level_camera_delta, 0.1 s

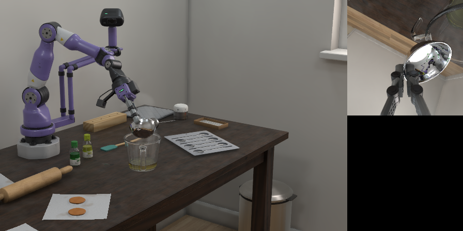R -111 490 1736, 40 71 -57, 33 47 82, 2. Camera 673, 0 26 96, 100 -1 0

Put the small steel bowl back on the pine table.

R492503493515510497498
